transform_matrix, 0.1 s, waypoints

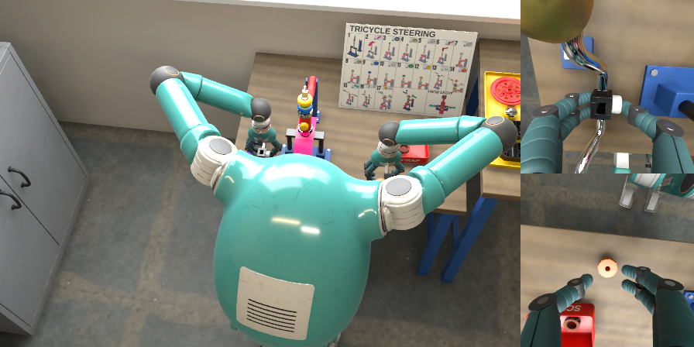R 389 -174 59, 0 0 -100, -28 96 0, 40, tips 0 -29 145, 12 28 146, -12 28 146. L 400 225 27, -1 0 -100, 13 -99 0, 35, tips 0 25 144, 12 -27 146, -12 -27 146. Base. Camera -630 -194 1704, 48 21 -85, 29 -95 -7
right matrix: -0.960 -0.281 -0.002 0.389 -0.281 0.960 -0.001 -0.174 0.002 0.000 -1.000 0.059; gripper: 0.040; thumb: 0.000 -0.029 0.145; index: 0.012 0.028 0.146; middle: -0.012 0.028 0.146
left matrix: 0.991 0.131 -0.006 0.400 0.131 -0.991 0.001 0.225 -0.006 -0.002 -1.000 0.027; gripper: 0.035; thumb: 0.000 0.025 0.144; index: 0.012 -0.027 0.146; middle: -0.012 -0.027 0.146
base: 0.000 0.000 0.000

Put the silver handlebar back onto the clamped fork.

right matrix: -0.960 -0.279 0.004 0.389 -0.279 0.960 -0.004 -0.174 -0.003 -0.005 -1.000 0.060; index: 0.012 0.028 0.147; middle: -0.012 0.028 0.147
left matrix: 0.991 0.131 -0.004 0.399 0.131 -0.991 0.002 0.225 -0.004 -0.003 -1.000 0.046; gripper: 0.021; thumb: 0.000 -0.012 0.125; index: 0.012 0.006 0.133; middle: -0.012 0.006 0.133
